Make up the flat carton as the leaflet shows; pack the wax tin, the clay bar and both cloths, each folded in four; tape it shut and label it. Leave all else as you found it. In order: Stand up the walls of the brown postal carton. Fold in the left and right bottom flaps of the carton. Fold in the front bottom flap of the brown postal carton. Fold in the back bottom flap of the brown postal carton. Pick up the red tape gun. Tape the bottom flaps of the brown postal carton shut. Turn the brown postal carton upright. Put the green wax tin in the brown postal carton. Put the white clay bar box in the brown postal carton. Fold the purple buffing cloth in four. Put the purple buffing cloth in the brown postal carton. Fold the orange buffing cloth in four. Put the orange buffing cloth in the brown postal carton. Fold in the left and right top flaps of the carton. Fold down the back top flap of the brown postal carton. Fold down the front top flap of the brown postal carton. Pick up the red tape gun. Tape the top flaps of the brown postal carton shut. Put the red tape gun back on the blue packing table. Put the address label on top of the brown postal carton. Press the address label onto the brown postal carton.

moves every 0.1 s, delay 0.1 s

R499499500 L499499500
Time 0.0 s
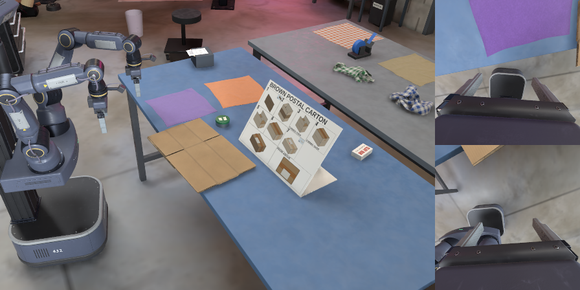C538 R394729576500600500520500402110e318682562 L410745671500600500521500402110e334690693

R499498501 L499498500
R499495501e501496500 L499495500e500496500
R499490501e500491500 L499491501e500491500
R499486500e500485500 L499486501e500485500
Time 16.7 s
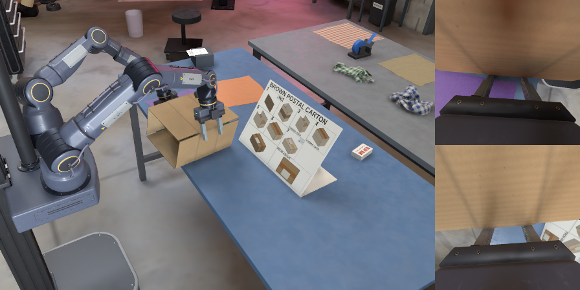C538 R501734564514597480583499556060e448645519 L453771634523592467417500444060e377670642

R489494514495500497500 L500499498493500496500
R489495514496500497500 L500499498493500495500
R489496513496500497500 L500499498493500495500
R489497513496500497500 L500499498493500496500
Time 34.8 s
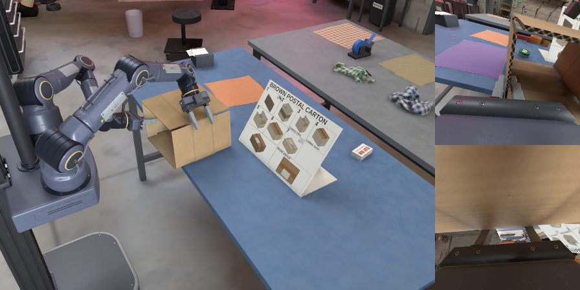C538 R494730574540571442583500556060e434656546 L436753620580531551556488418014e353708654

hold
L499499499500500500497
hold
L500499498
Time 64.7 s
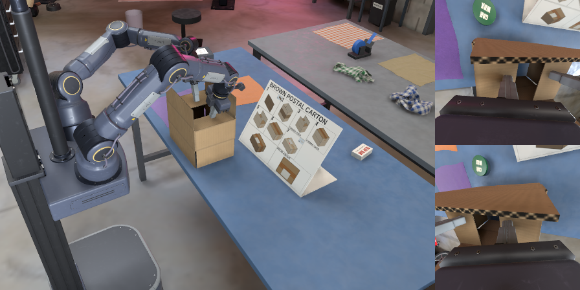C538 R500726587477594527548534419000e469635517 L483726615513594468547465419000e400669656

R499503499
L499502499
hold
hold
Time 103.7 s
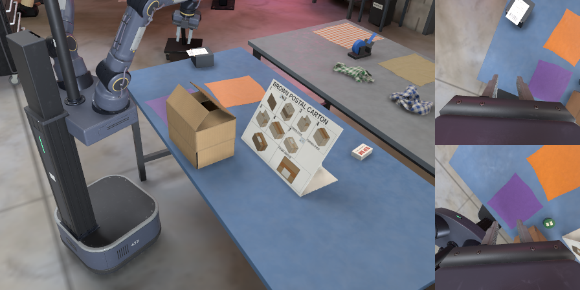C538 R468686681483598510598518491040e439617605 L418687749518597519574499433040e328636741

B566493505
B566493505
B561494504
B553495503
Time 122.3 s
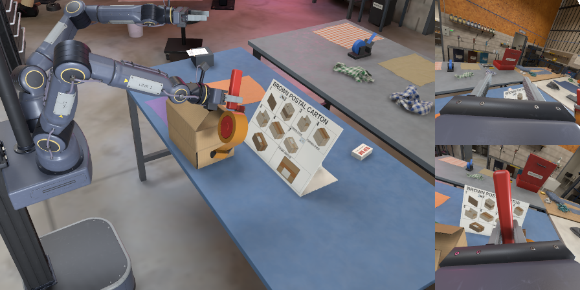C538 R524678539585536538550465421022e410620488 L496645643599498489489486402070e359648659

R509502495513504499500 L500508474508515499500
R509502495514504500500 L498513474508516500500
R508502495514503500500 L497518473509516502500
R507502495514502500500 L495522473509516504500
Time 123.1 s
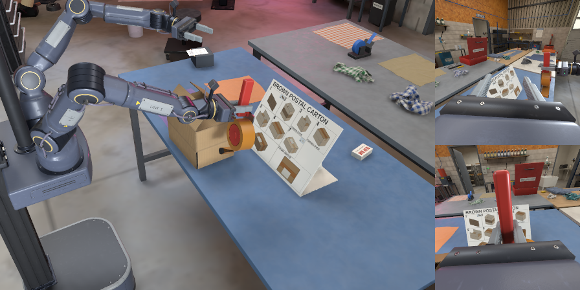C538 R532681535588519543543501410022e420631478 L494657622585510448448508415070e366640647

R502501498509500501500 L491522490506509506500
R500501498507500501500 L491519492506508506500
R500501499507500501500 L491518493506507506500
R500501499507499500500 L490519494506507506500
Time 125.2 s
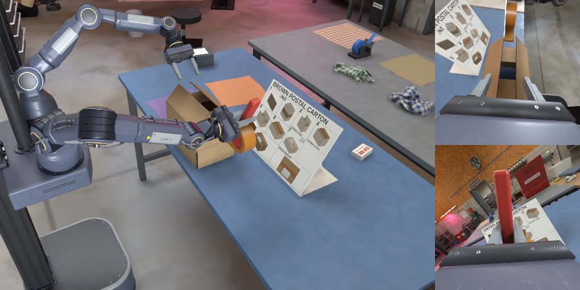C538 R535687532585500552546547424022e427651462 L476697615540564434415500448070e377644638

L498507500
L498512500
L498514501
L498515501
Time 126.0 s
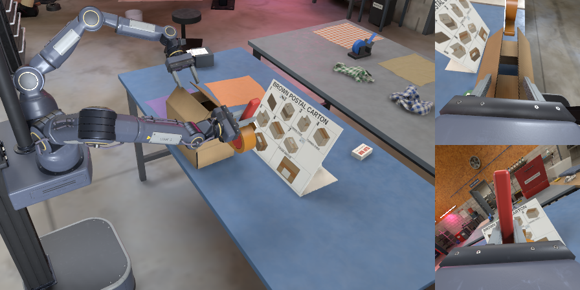C538 R535687532585500552546547424022e427651462 L476707615540564434415500448070e378646639

L499517500
L498518500
L498518500
L498519500
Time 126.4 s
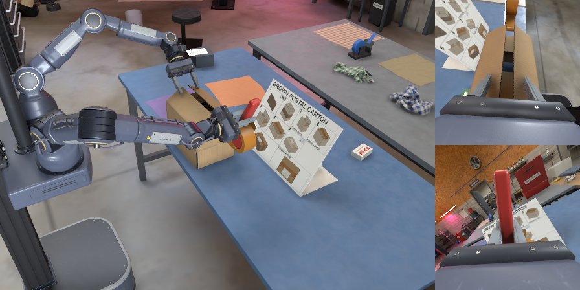C538 R535687532585500552546547424022e427651462 L476714615540564434415500448070e380649641

L498519500
L498517501501500501500
L498512501
hold
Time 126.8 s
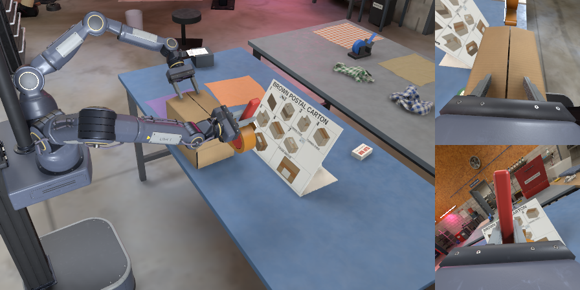C538 R535687532585500552546547424022e427651462 L476720615540564434415500448070e381652642

L498504500
hold
R497499503
R495503507 L498504500
R493506510 L498505500
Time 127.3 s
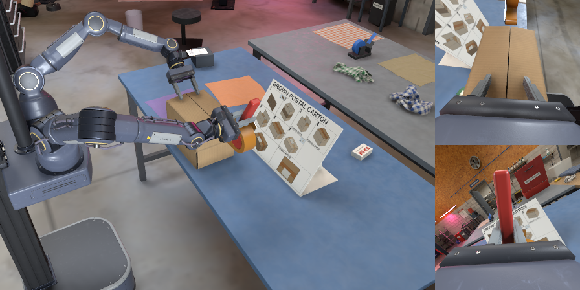C538 R535687532585500552546547424022e427651462 L477720615540564434415500448070e381653642

R493507512501500500500 L498506500
R492507512 L498506500
R492508513 L498506501
R492506512
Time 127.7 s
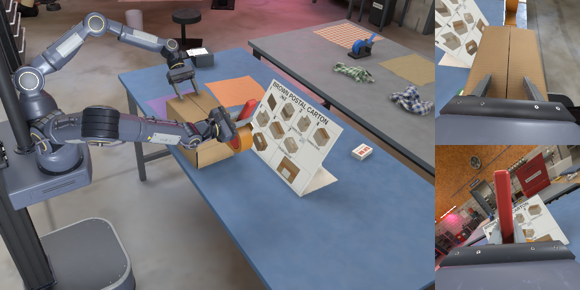C538 R533691536585500552546547425022e429651464 L477721615540564434415500448070e381653642

R492503512 L497505500
R493499510
R493498510
R493498509
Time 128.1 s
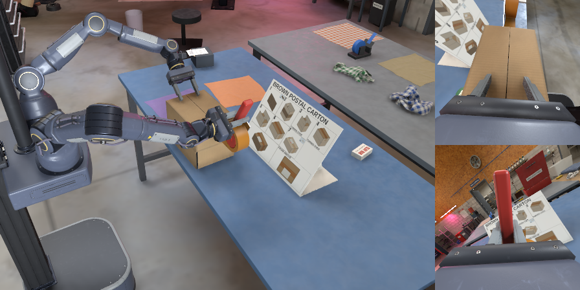C538 R530693541585500552546547425022e430651467 L476721615540564434415500448070e381653642

R494498507
R496497505
R497498504
R497498503
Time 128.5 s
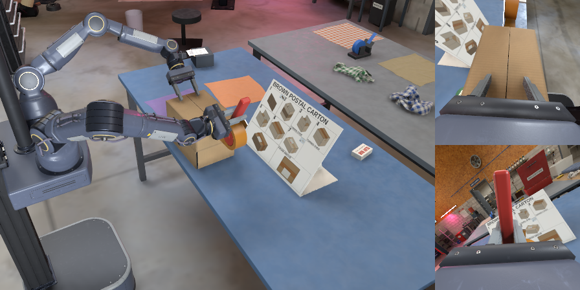C538 R528693544585500552546547425022e431650468 L476721615540564434415500448070e381653642

hold
L498504501
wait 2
R498498502
hold
R497498503
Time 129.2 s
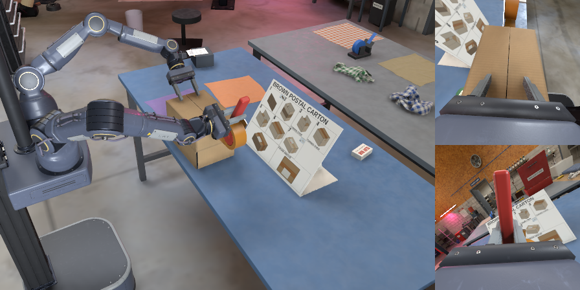C538 R528693544585500552546546424022e431649469 L477721615540564434415500448070e381653642

hold
R497494503
R498491502
R498488502
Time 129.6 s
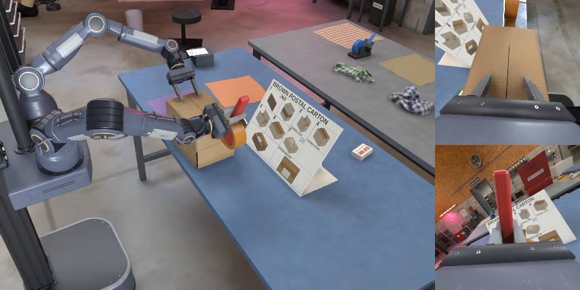C538 R528692545585500552546546424022e431649469 L477722615540564434415500448070e381653642

R498488501
R498488501
R498488501
R498488502
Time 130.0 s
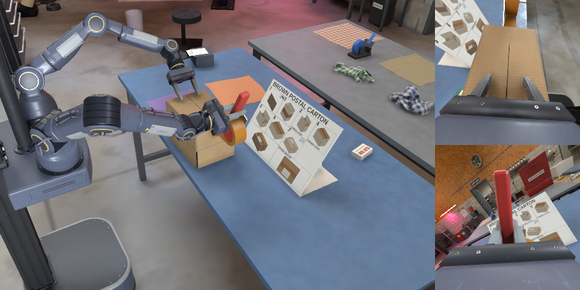C538 R528689545585500552546546424022e429646469 L477722615540564434415500448070e381653642

R498489502
R498492501
hold
hold
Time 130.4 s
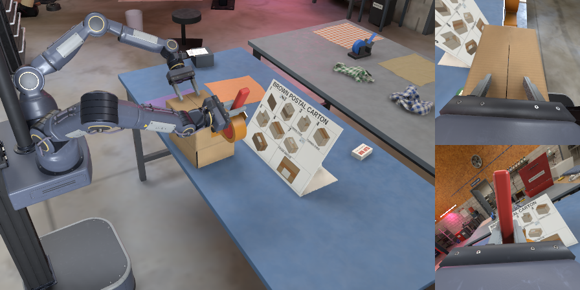C538 R527686545585500552546546424022e428644470 L477722615540564434415500448070e381653642

hold
R498494503501500500500
R497491504500500500500
R496489504500500500500
R496489504500500499500
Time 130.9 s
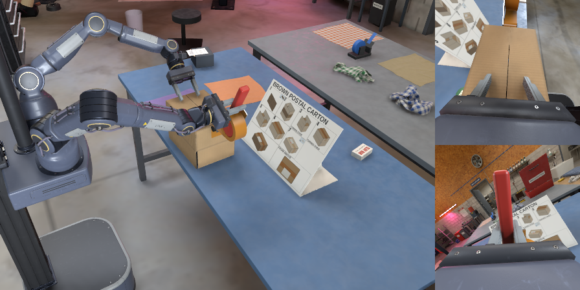C538 R527684545585500552546544423022e427643470 L477722615540564434415500448070e381653642

R496489505499500499500
R495490507498500499500
R495491506498500498500
R495490506497500498500
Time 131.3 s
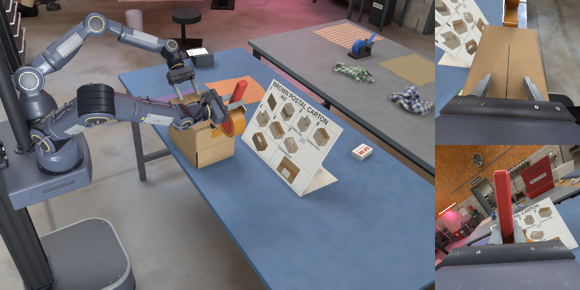C538 R526680548585500552547542422022e425640472 L477722615540564434415500448070e381653642

R495491506497500498500
R494492507497500498500
R495493507497500498500
R494493508496500497500
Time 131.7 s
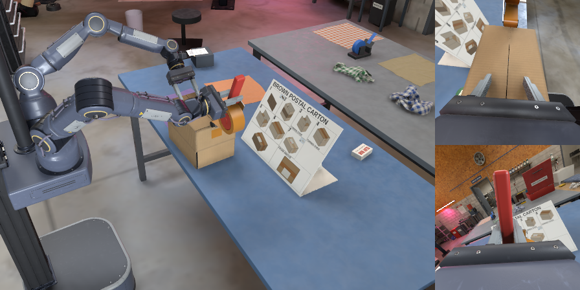C538 R524678550585500552548537421022e424637474 L477722615540564434415500448070e381653642

R494493508496500497500
R494493507497500498500
R494493508497500498500
R493495509496500497500
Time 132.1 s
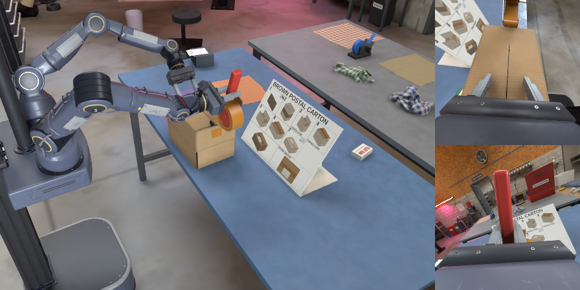C538 R523675553585500552549531419022e423635477 L477722615540564434415500448070e381653642

R493495510496500497500
R493495510496500498500
R493494510496500498500
R492495510496500497500
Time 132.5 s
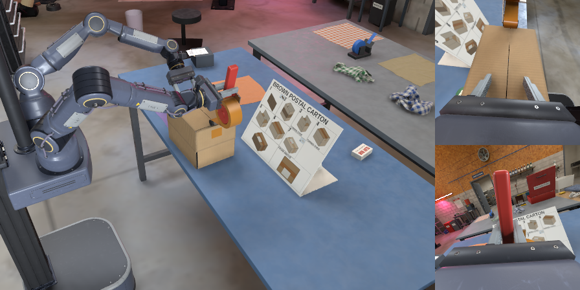C538 R520674557585500552550524417022e423632480 L477722615540564434415500448070e381653642

R492496509496500497500
R493496510496500498500
R493496509496500498500
R493496510497500497500
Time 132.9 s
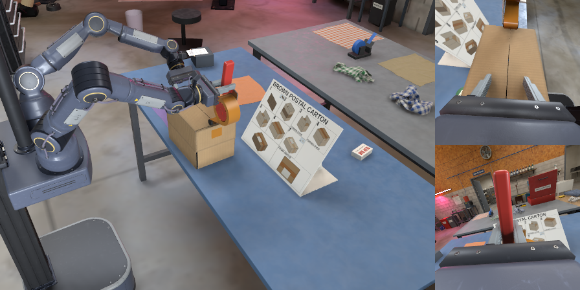C538 R518673561585500552551518416022e422630483 L477722615540564434415500448070e381653642

R493496509497500497500
R493497509496500498500 L498503500
R492496510496500498500
R493497510496500498500
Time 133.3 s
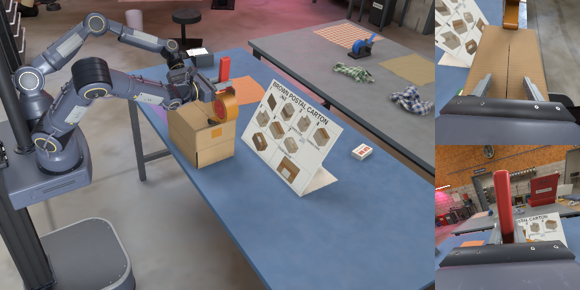C538 R516672564586500552551512415022e421629485 L477722615540564434415500448070e381653642

R493497511496499497500
R492497510496500497500
R491498511496500497500
R491498512495500497500
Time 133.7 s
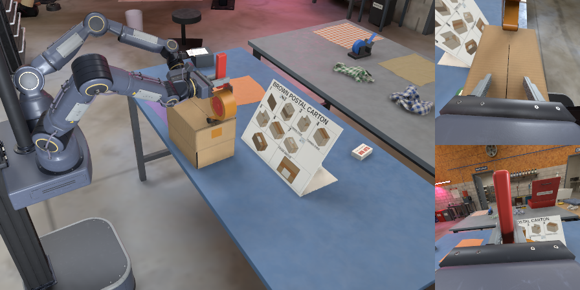C538 R513671569585500552552505415022e421628488 L477722615540564434415500448070e381653642

R492499512495500497500
R491500512495500497500
R492500512496500497500
R492500511496500497500
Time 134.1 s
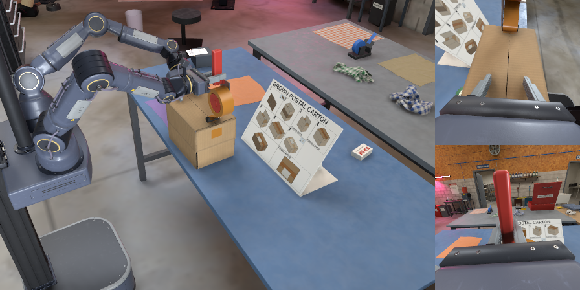C538 R510671574585500552552497415022e421627491 L476722615540564434415500448070e381653642

R492500511495500497500
R491500512495500497500
R492500512495500498500
R492500512496499498500
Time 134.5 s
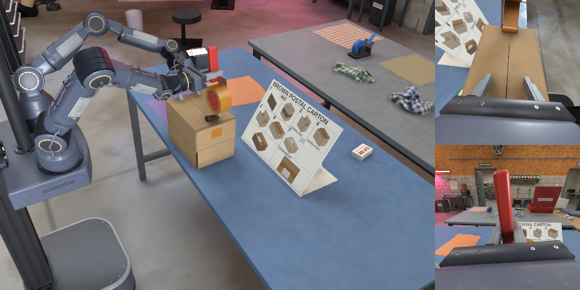C538 R507670578585500552552490415022e421626494 L476722615540564434415500448070e381653642

R492500511496499498500e504502504
R491500511496500497500
R491500512496500497500
R491501512496500498500
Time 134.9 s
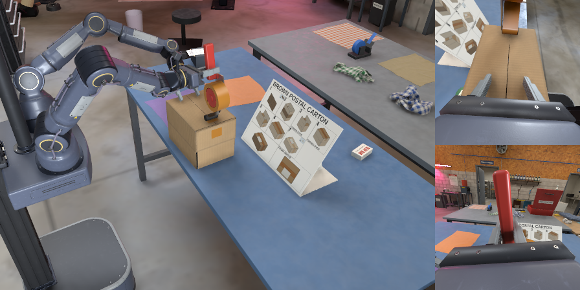C538 R504670583585500552551482416022e422626496 L476722615540564434415500448070e381653642

R492501511497500498500
R492501511497500498500
R492501512497500498500
R492502512497500498500
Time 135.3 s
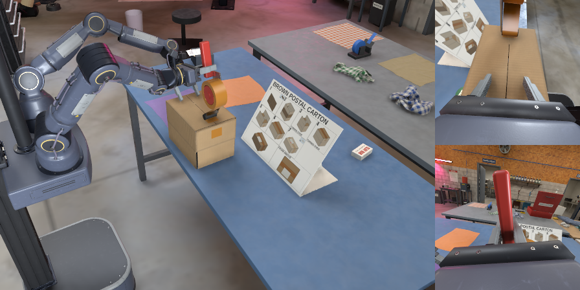C538 R501670588585500552551476417022e423625499 L476722615540564434415500448070e381653642

R492502511497500498500
R492502511498500499500
R492502511498500499500
R492502512498500499500
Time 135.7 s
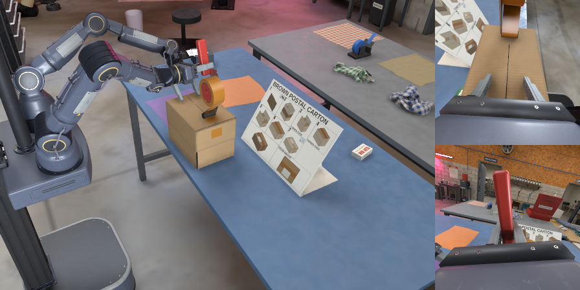C538 R498671592585500552550470418022e423625503 L476722615540564434415500448070e381653642

R492502511497500499500
R492501511498500499500
R492501511498499499500
R491501512499500499500
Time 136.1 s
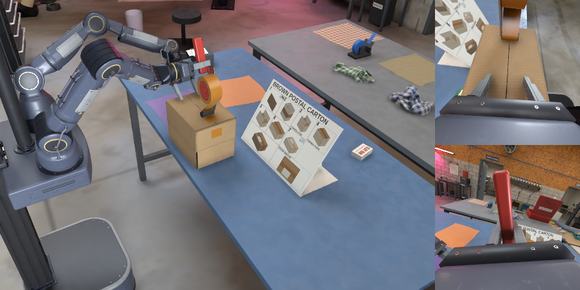C538 R496671597585500552549465420022e424625506 L476722615540564434415500448070e381653642

R491501512499500499500
R491501513
R492501512500500500500
R492501512500500500500
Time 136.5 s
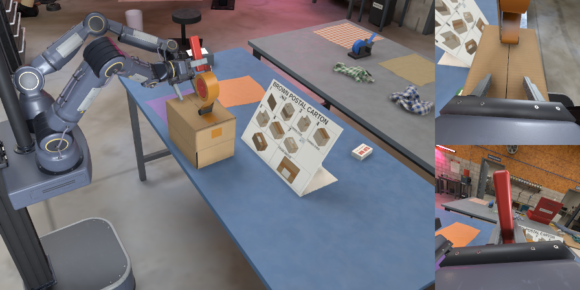C538 R493672602585500552548462421022e425626510 L476722615540564434415500448070e381653642

R491501513499500499500
R491501513
R491501513500500500500
R492501511500500500500
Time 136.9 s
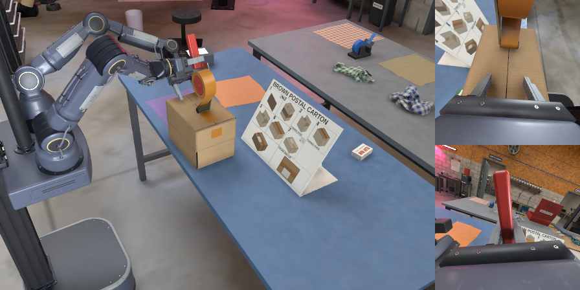C538 R489672607586500552547459422022e425626514 L476722615540564434415500448070e381653642

R494501507
hold
hold
hold
R500500500e504504498
